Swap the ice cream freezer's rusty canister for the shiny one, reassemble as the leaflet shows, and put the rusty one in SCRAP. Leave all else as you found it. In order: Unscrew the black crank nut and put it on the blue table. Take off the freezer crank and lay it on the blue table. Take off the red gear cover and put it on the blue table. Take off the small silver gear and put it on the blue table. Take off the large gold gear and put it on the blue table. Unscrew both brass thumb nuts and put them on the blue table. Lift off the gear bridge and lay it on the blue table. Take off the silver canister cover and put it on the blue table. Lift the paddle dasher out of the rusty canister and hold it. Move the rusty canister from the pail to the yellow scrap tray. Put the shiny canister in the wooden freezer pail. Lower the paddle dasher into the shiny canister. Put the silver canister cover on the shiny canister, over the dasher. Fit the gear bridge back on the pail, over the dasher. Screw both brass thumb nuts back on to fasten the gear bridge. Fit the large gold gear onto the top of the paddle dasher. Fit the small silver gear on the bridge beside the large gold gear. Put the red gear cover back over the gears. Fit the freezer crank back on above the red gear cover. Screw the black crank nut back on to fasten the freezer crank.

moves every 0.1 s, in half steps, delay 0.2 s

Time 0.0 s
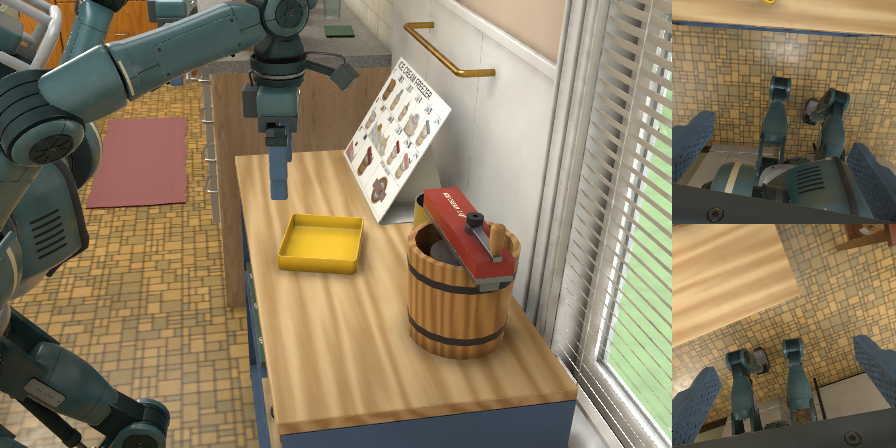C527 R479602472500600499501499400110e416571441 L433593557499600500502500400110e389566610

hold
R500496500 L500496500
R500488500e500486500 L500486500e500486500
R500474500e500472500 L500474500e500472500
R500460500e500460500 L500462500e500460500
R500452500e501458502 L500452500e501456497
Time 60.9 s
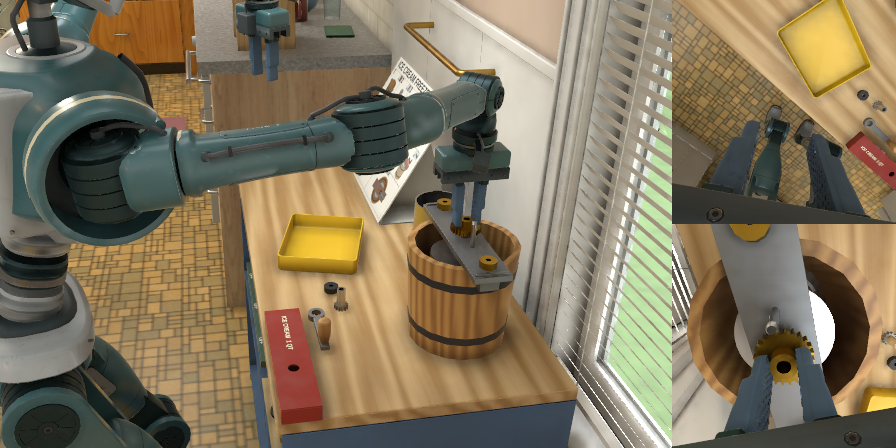C527 R551642521500600499402500480021e507582460 L463606598500600500563500423040e390551615

R412514529501518502500e501488486
R400546531501520502500e501496490
R400550531499522503500
R403554532499522503500
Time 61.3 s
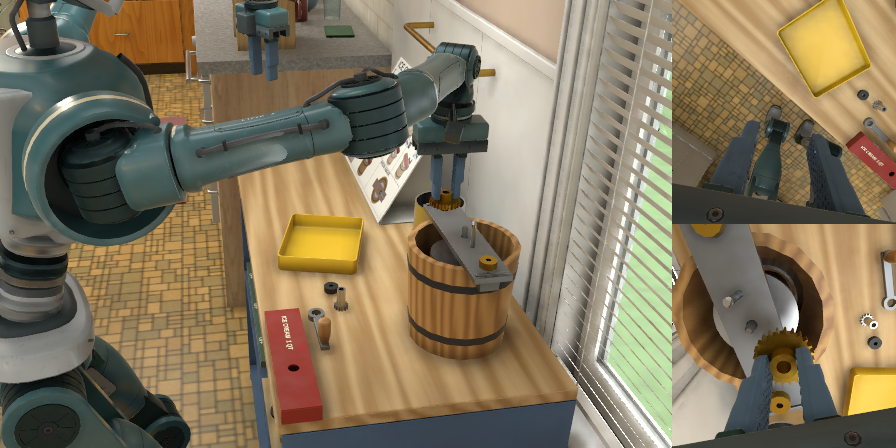C527 R540634525501600500401501489021e507576458 L462606598500600500563500423040e390551615

R404560531501522502500
R412568529500520500500
R418574526500518500500
R419582525501516502500
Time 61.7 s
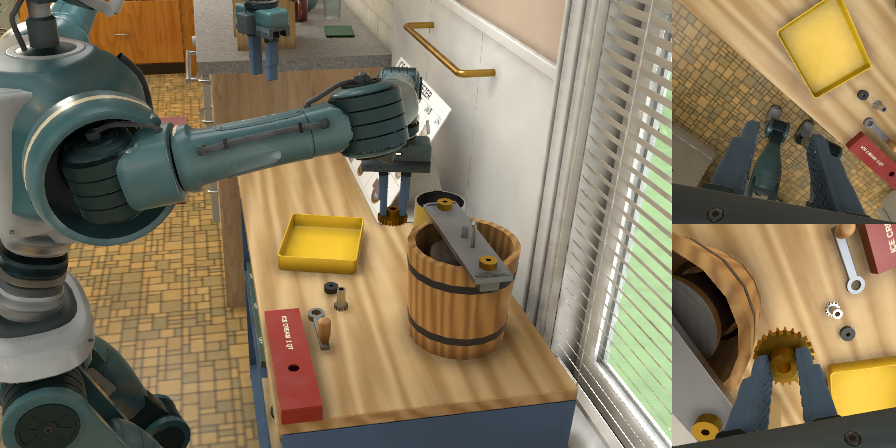C527 R520646532500600500400500505021e507577460 L462606598500600500563500423040e390551615

R422582525501516502500
R425582523500516500500
R424582524500518500500
R424582524500518500500
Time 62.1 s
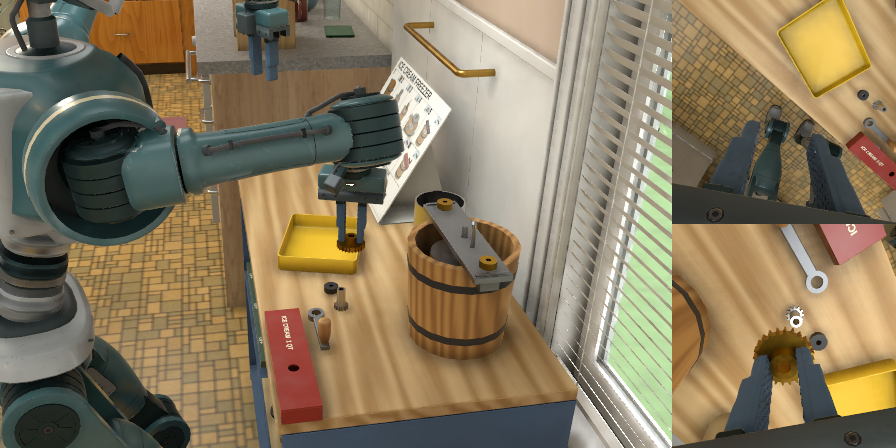C527 R503663538500600500402500518021e506584467 L462606598500600500563500423040e390551615

R426582525500516500500
R441582519500512500500e478544545
R457580514500510500500e479544536
R476562507e484540524
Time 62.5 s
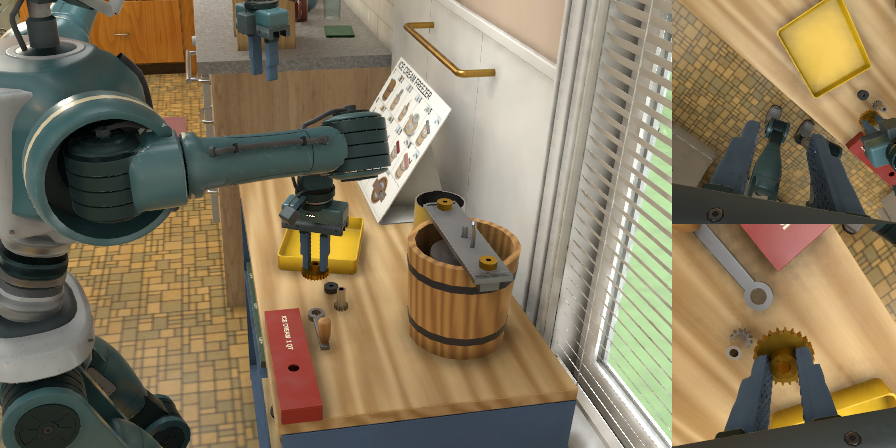C527 R487680543501600499405501530021e503594478 L462606598500600500563500423040e390551615

R490542503e490530511
R500520500e497512502
Re500502500
hold
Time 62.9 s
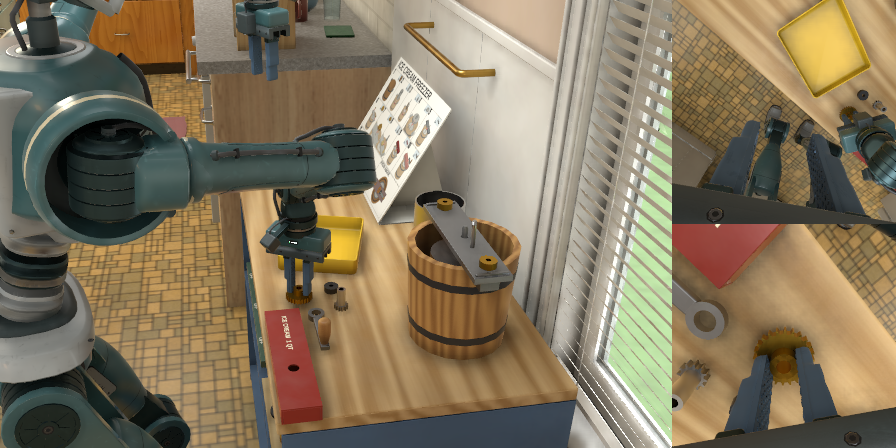C527 R481694545501600499406501534021e500602483 L462606598500600500563500423040e390551615

hold
R502504499501500502517
hold
hold
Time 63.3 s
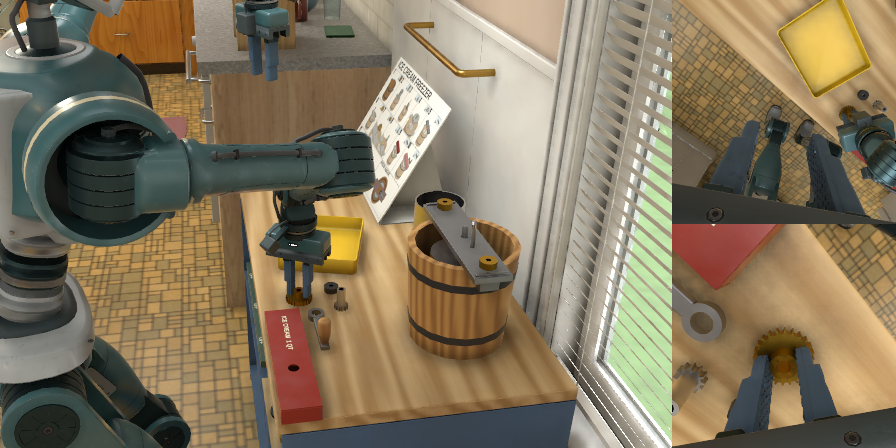C527 R481694545501600500406501534021e500602483 L462606598500600500563500423040e390551615

hold
R500494500
R504472500500504500500
R512444500500510500500
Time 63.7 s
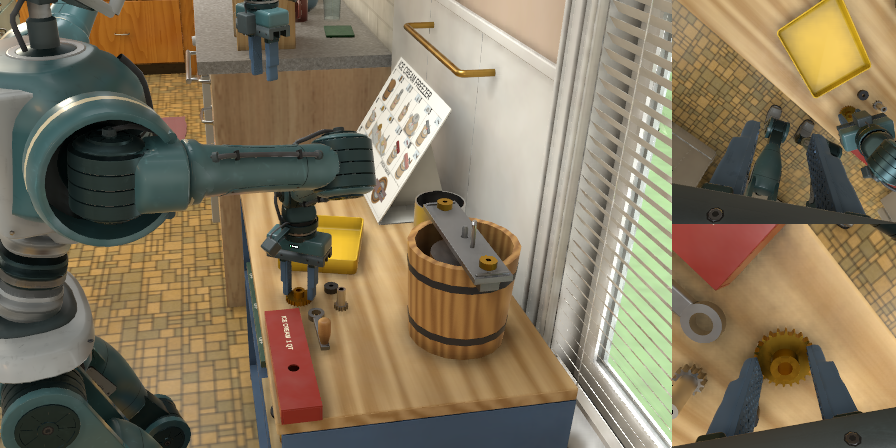C527 R482695545500600500406500534038e500602483 L462606598500600500563500423040e390551615

R523428500500520500500
R535422500500528500500
R545418501500532500500
R552414502500532500500
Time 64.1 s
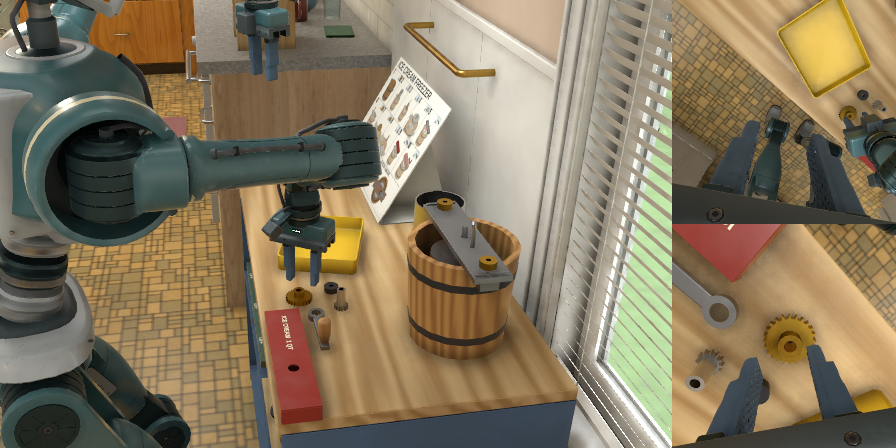C527 R484685545500600500409500541038e502596481 L462606598500600500563500423040e390551615

R555414502498532501500
R555414502498532501500
R554414501500532500500
R553414503500532500500
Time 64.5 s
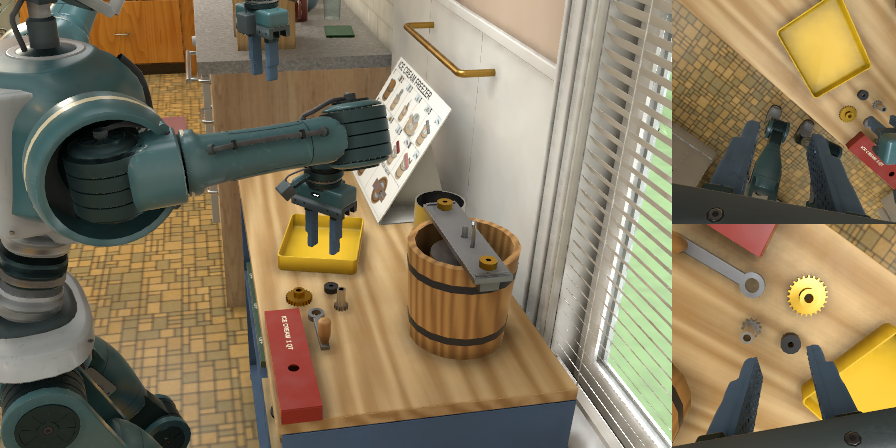C527 R494667545500600500421500561038e504587475 L462606598500600500563500423040e390551615

R555412502500532500500e496452493
R555414502499532498500e492452495
R554414501499532498500e494462497
R552416502498532501500e491468501
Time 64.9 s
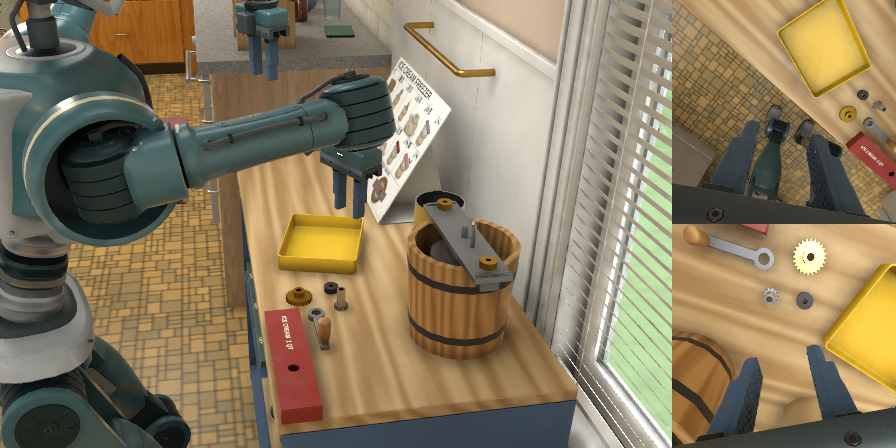C527 R505649546500600500437500578038e504578472 L462606598500600500563500423040e390551615

R547426500500528500500e491472505
R536442502500522500500
R520466502500512500500
R507488500
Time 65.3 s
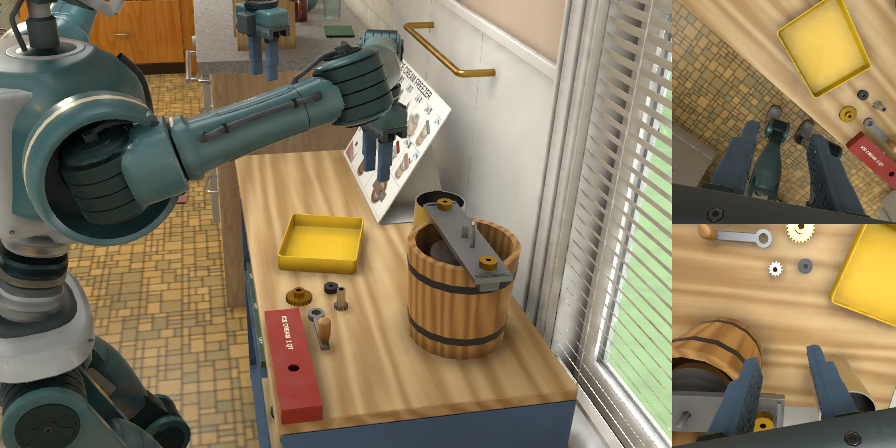C527 R516632546500600500456500590038e502571472 L462606598500600500563500423040e390551615

hold
hold
hold
B500500499
B500501490
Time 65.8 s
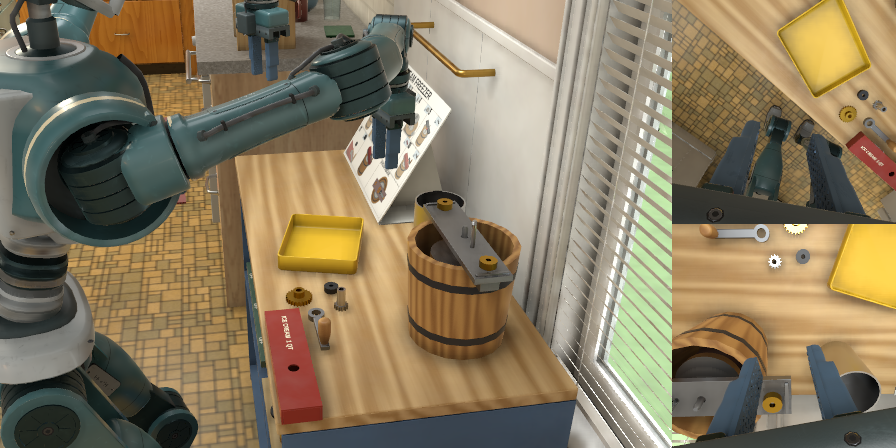C527 R519627546500600500461500592038e502569473 L462606598500600500563500423040e390551615

B500501474
B500501456
B500501443
B500501436
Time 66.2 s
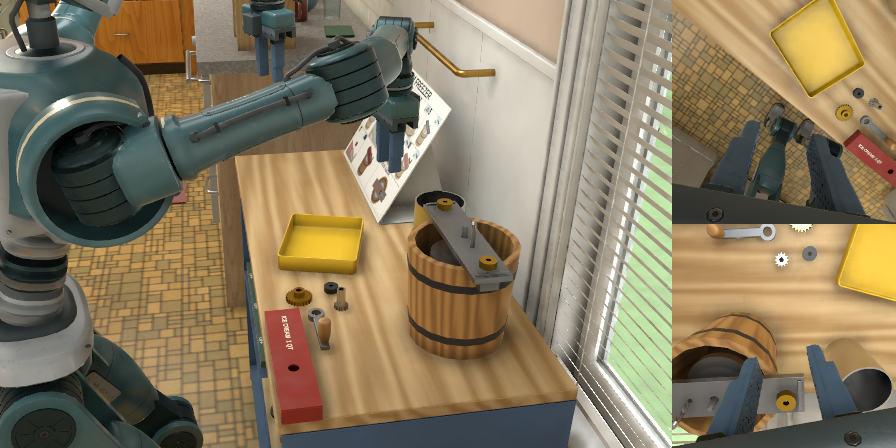C527 R521627540500600500466500594038e501569469 L467606595500600500560500420040e394551615

B501501436
B501501443
B500501455
B500501471
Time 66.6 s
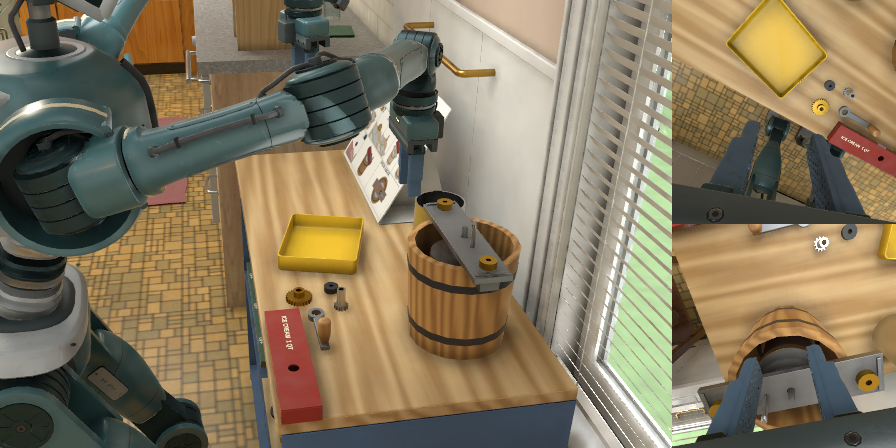C527 R527627516500600500483500599038e495569451 L485606580500600500544500410040e415551614

hold
hold
hold
hold
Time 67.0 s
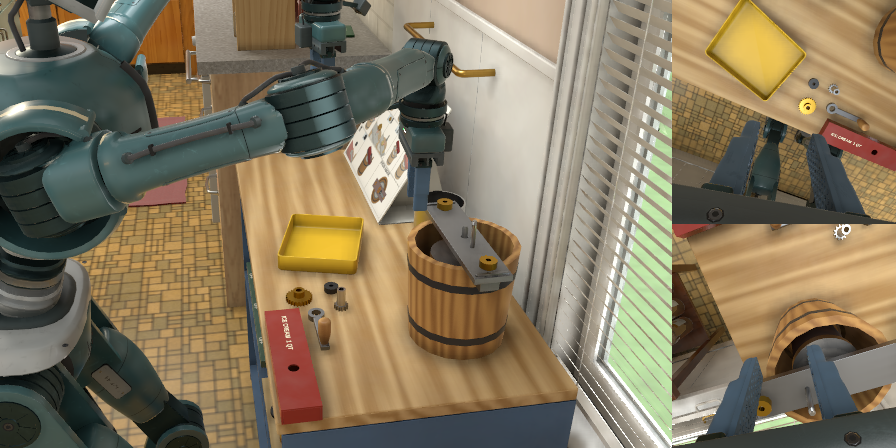C527 R529627507500600500491500600038e491569442 L491606574500600500537500407040e426551612

hold
hold
hold
R510502497500516500500 L523514488
R518506492500532500500 L550528475500498500500
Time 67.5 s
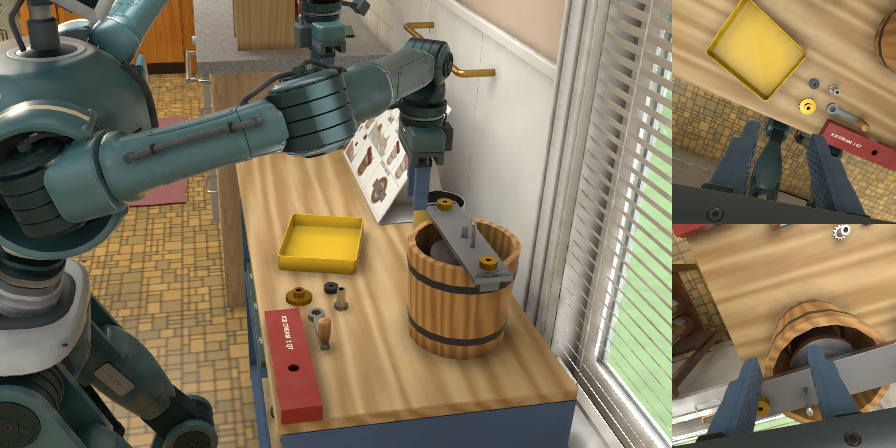C527 R529627507500600500490500600038e491569443 L490606574500600500538500407040e426551612

R523510491500540500500 L572540464
R523508491500540500500 L579546460500498500500
R521506492500538500500 L582548458
R523506491500540500500 L584548457499498498500e575518442
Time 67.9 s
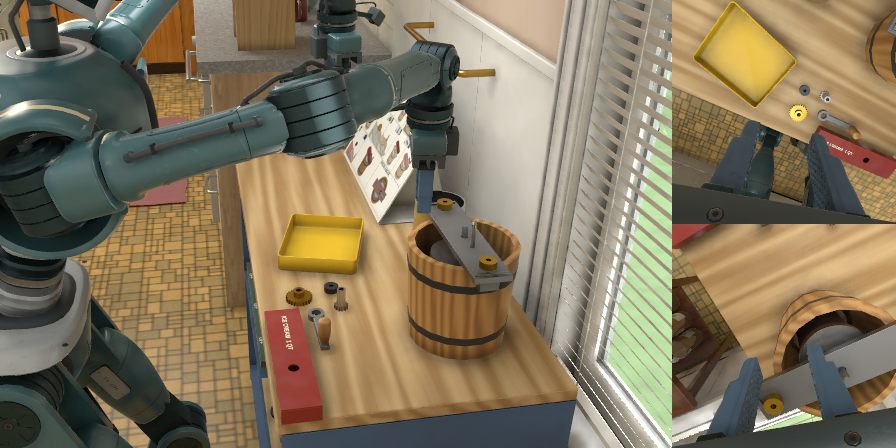C527 R532628506500600500509500600038e491570443 L499611570500600500539500408040e435552607

R523508491500540500500 L582546458499496498500
R523508491500540500500 L583546460
R521508492500538500500 L585548459499498498500
R523508491500538500500 L585548459501498497500
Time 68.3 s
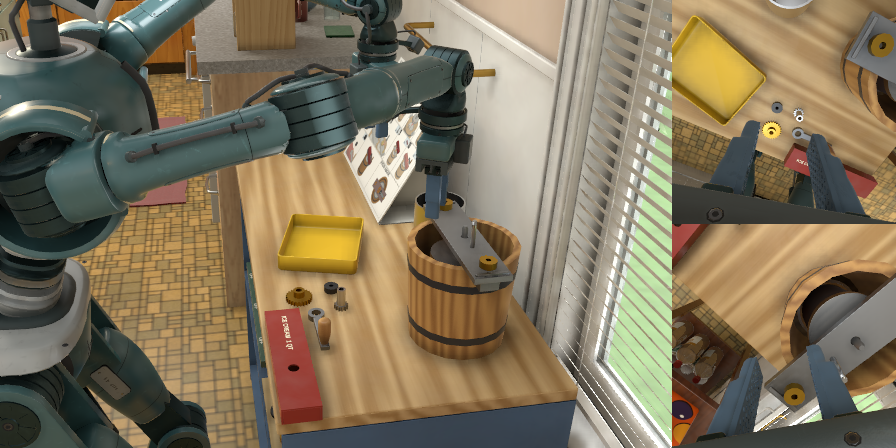C527 R536630504500600500537500593038e491571444 L516621561499600500540500409040e451556595

R523506491500540500500 L582548458502496499500
R522506489500540500500 L581546459
R520506491500538500500 L572540464499498498500
R523506491500538500500 L558532473
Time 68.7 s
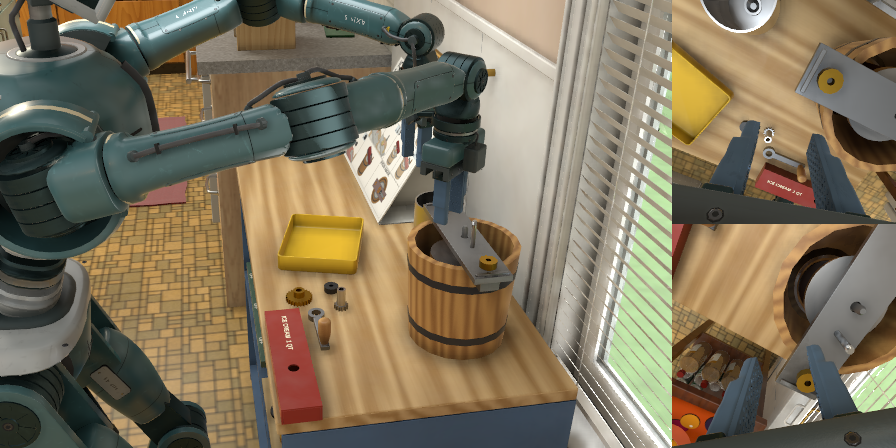C527 R541631502500600500562500578038e491573446 L534631552499600500542501409040e465566579

R523506491500540500500 L533518485
R521508492500540500500
R521506492500538500500
R521506492500538500500
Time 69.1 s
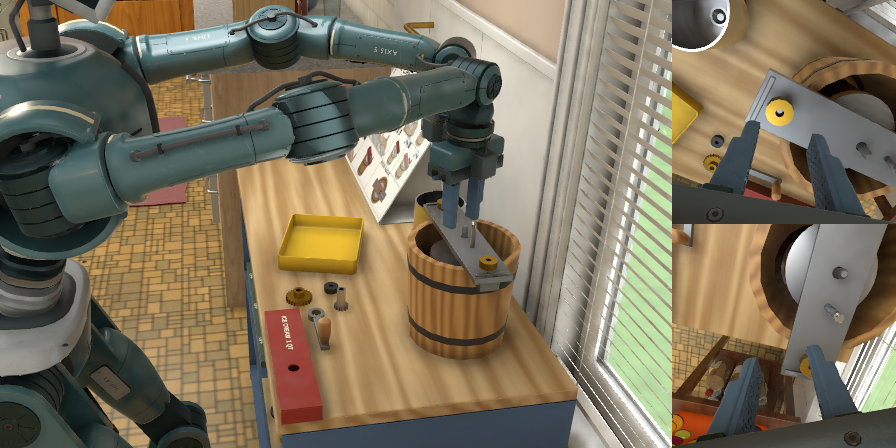C527 R546633500500600500582500558038e492574448 L545637546499600500543500410040e472579562

R523508491500540500500
R523508491500540500500
R523506491500540500500
R522506489500538500500
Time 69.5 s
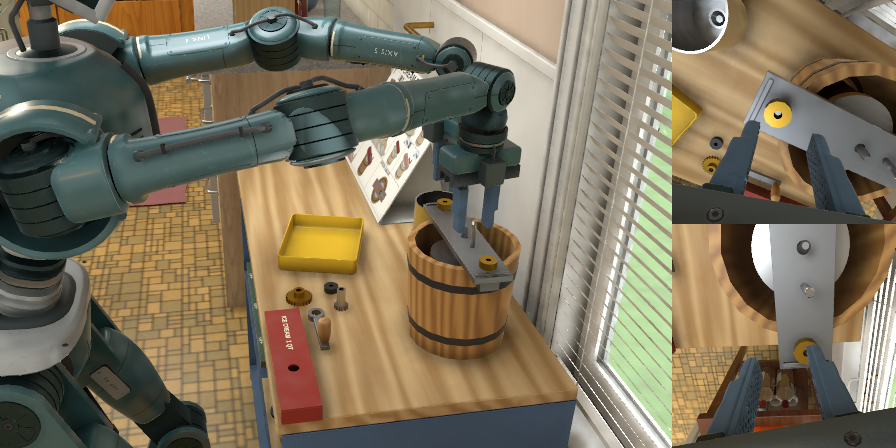C527 R550634498500600500595500532038e492577451 L545637546500600500543500410040e472579562

R521508492500538500500
R521508492500536500500
R511504496500522500500
hold
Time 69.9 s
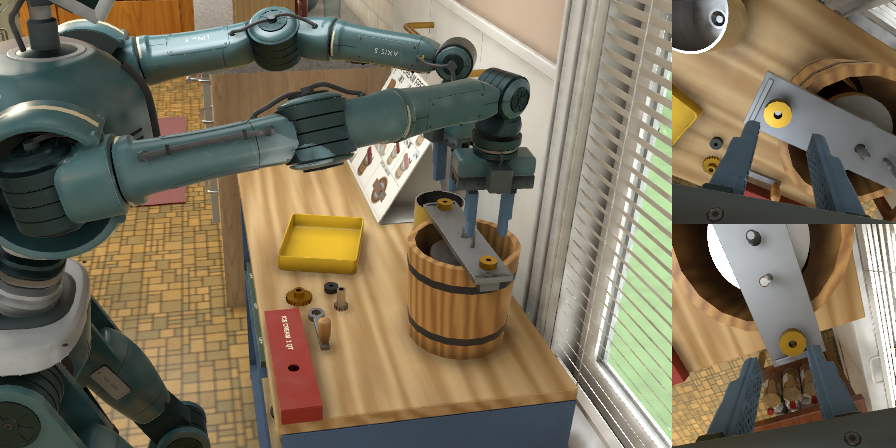C527 R555636496500600500600500504038e491580456 L545637546500600500543500410040e472579562

hold
hold
R503512501500514500500 L501528506501498502500
R502524499500530500500 L501554513
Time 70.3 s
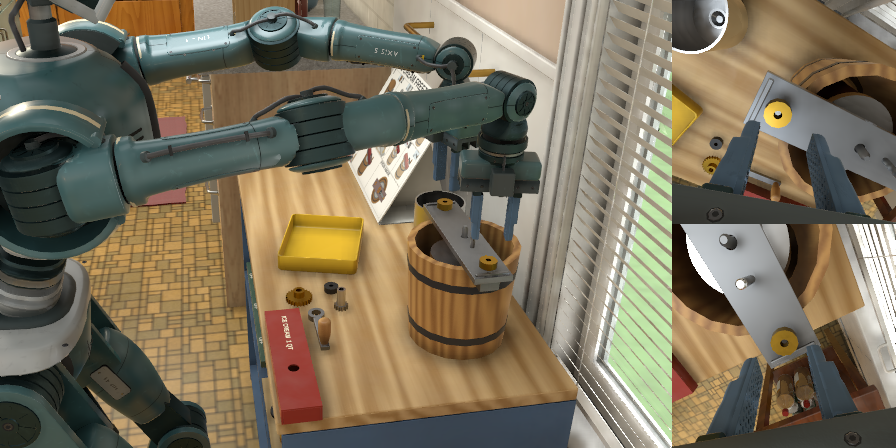C527 R556636496500600500600500494038e491582458 L545637546500600500543500410040e472579562

R500532500500536500500 L500562512
R502528499500536500500 L501548506500498500500
R500528500500536500500 L500526500
R500530500500536500500
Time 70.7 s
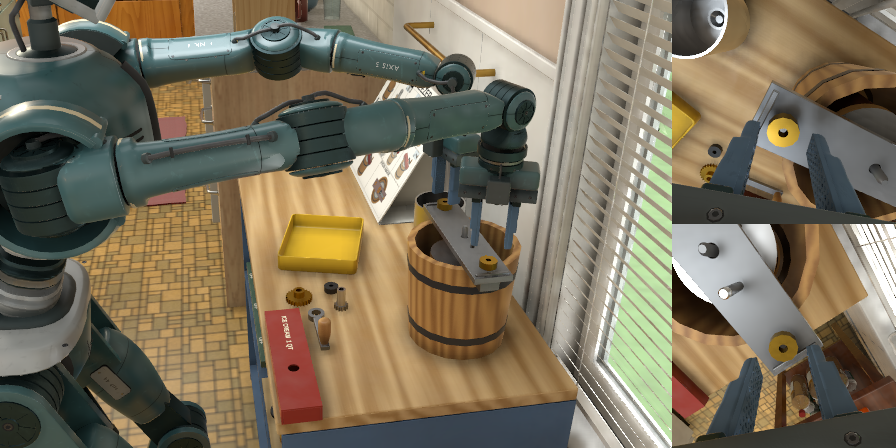C527 R556640496500600500597500477038e491583458 L546646548499600500544501410040e473583562

R500530500500536500500 L500500500
R500528500500532500500
R500516500500520500500
R500506500
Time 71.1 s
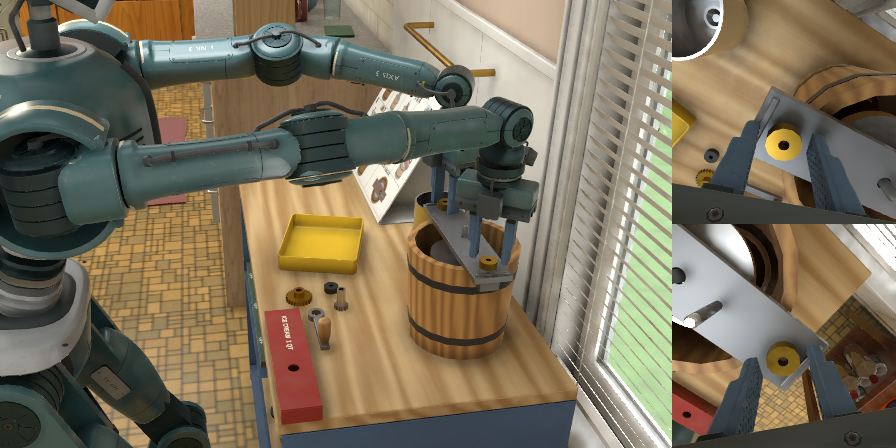C527 R556646496500600500588500452038e492586458 L546649548499600500545501411040e473585562

hold
R500500500500500500462 L500500500500500500460
hold
hold
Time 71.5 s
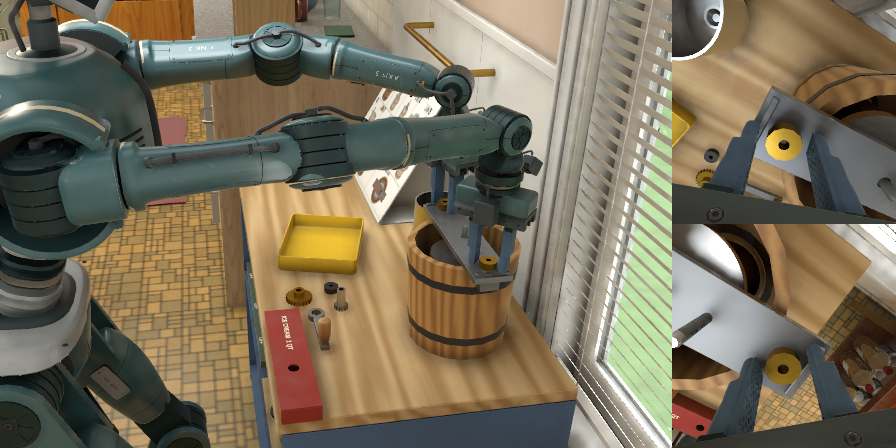C527 R556648496500600500583500445038e492587458 L546649548499600500545501411040e473585562

hold
hold
hold
hold
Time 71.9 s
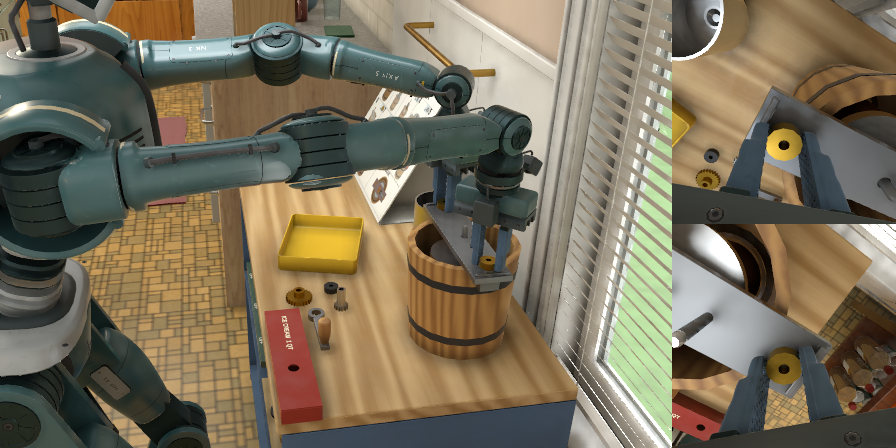C527 R556648496500600500583500444026e492587458 L546649548499600500545501411026e473585562

hold
R500500500500454500500 L500500500500456500500
R500498500499410498500 L500500500500410500500
R502498499499390498500 L500500500500388500500
R502498499499388498500 L500500500500388500500
R502500499499388498500 L500500500500388500500
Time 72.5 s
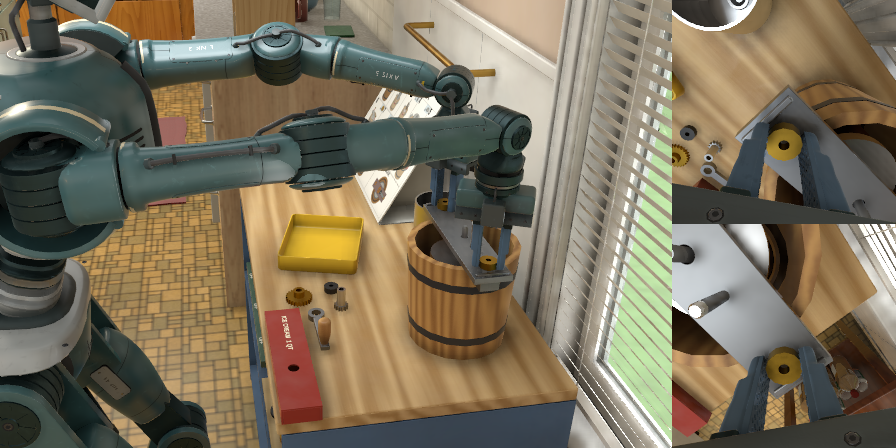C527 R556648496500600500598500482026e492587458 L546649548499600500577501436026e473585562

R502500499499388498500 L500500500500388500500
R502500499499388498500 L500500500500388500500
R502500499499388498500 L500500500500388500500
R502500499499388498500 L500500500500388500500
